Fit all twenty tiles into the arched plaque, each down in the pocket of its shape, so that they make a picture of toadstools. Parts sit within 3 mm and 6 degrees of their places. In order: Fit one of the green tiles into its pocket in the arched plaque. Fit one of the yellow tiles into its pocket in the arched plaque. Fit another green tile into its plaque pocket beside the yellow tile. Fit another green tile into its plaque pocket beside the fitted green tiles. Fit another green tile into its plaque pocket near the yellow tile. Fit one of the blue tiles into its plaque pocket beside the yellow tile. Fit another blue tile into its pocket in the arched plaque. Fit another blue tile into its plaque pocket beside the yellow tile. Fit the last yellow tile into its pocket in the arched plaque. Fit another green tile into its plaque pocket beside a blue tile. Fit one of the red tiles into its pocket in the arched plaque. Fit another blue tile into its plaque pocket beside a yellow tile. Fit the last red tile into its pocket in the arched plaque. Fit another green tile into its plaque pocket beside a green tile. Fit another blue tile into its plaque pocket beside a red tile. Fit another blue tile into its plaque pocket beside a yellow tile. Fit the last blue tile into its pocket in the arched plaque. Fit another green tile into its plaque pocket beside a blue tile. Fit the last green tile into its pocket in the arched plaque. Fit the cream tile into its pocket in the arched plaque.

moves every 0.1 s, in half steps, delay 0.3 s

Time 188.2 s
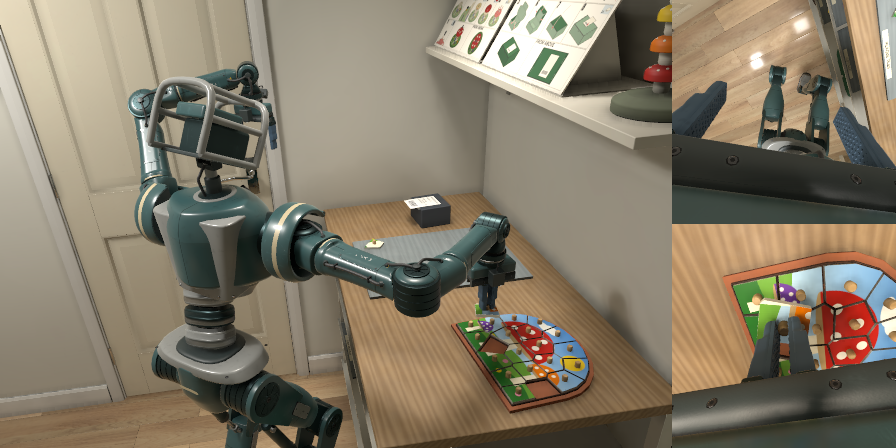C526 R578691505500600501597500525011e527638452 L432617627500600499586500448110e360578611

R534508395498480500500e480500482
R534510395498480500500e486500487
R532512398498482500500e491500493
R529516406500482500500e498502498
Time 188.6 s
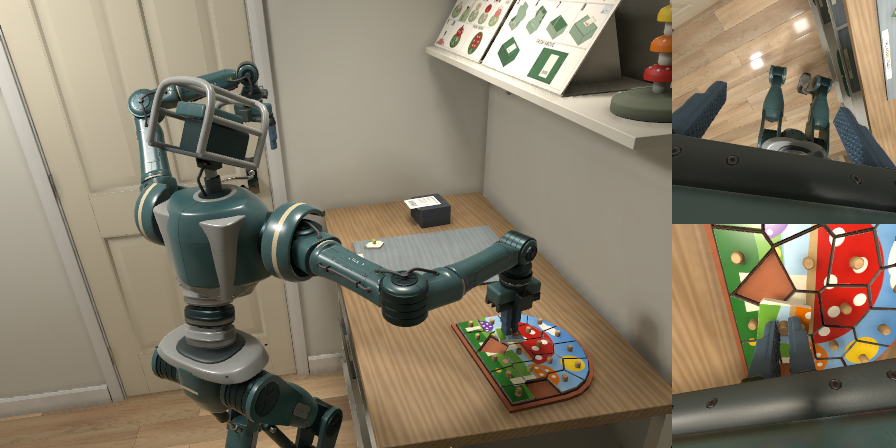C526 R585692483500600501592500538011e521638445 L432617627500600499586500448110e360578611

R525516421500482498500e502502500
R518512444498486498500e502502502
R510508465498492500500
R506504485
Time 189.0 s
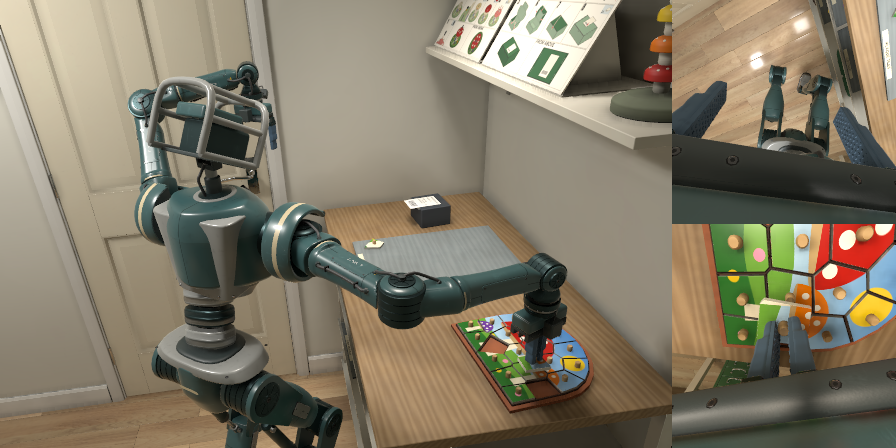C526 R592695462499600501587500550011e519638444 L432617627500600499586500448110e360578611

hold
hold
hold
R500518500500498500500
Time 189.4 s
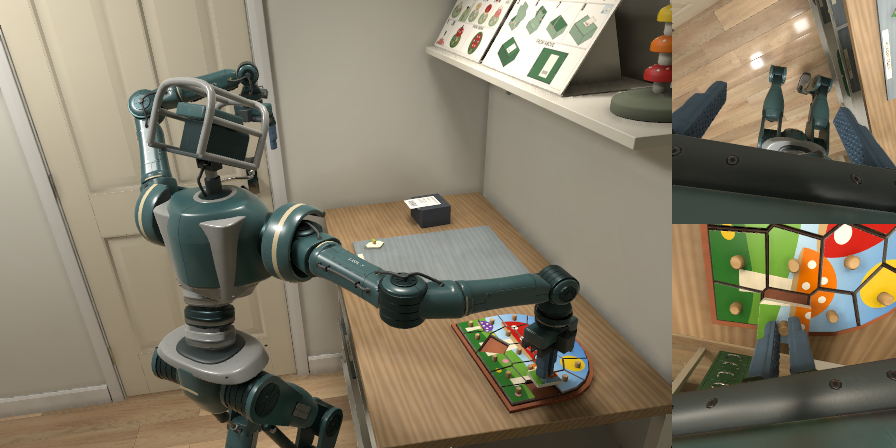C526 R594697456500600500584500555011e520638445 L432617627500600499586500448110e360578611

R500532500
R500534500500498500500
R500526500
R500520500
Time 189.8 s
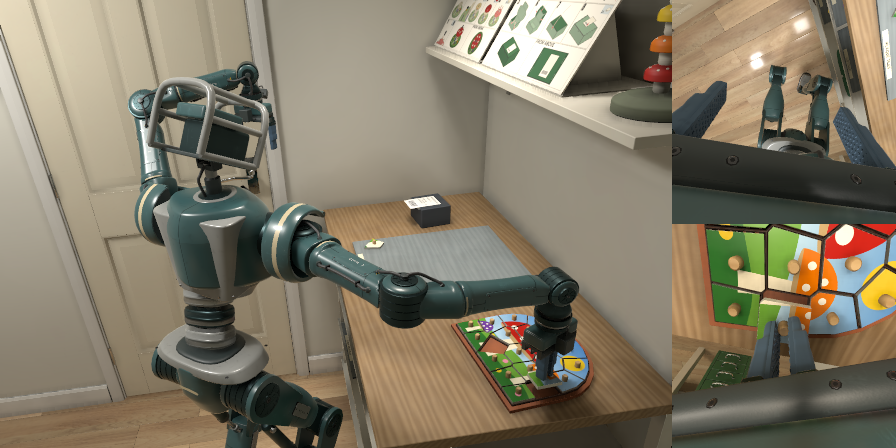C526 R594699456500600500583500555011e520638445 L432617627500600499586500448110e360578611

R500516500
hold
hold
hold
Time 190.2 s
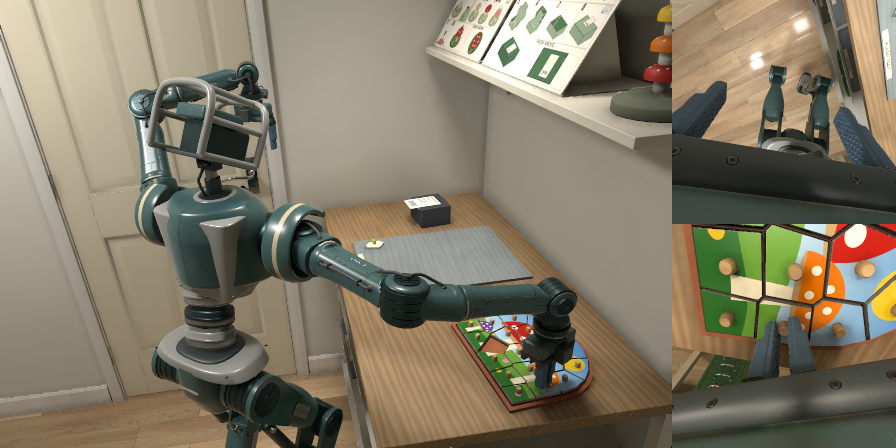C526 R594705456500600500583500556011e521639445 L432617627500600499586500448110e360578611

R500502500500500500514
R500500500
hold
hold
R500500500
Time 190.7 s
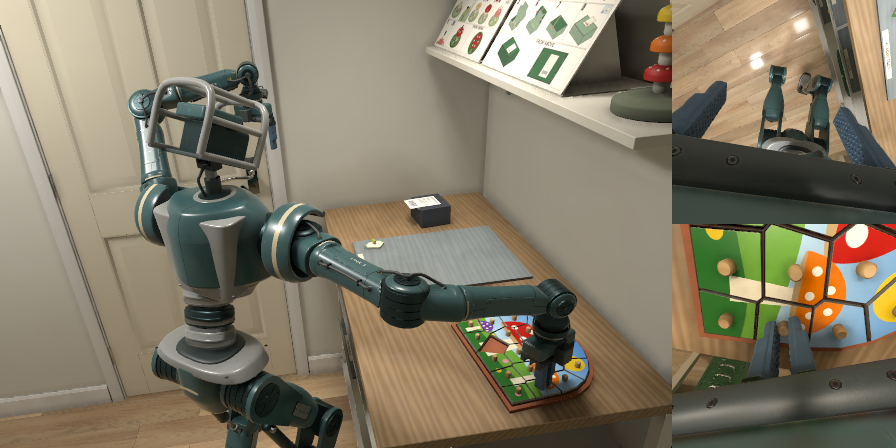C526 R594705456500600500583500556016e521639445 L432617627500600499586500448110e360578611

hold
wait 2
R498486504
R495472511
R487458530e489496491
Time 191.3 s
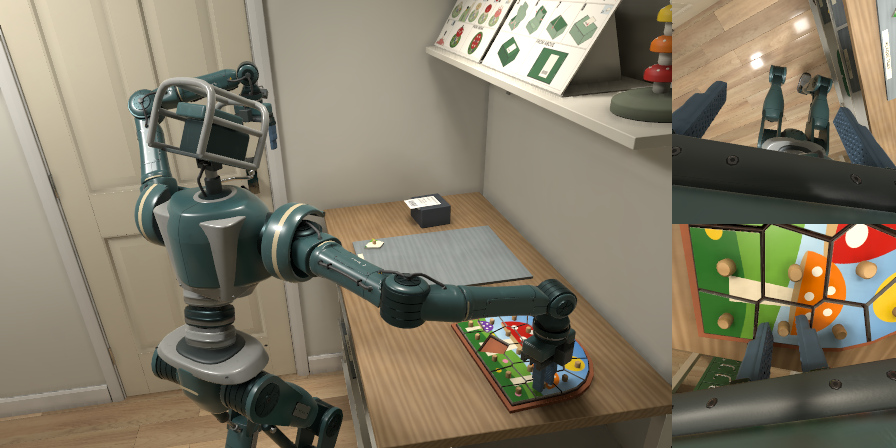C526 R594705456500600500583500556025e521639445 L432617627500600499586500448110e360578611

R476450553e485502490
R465454579500502500500
R458464591
R455474600
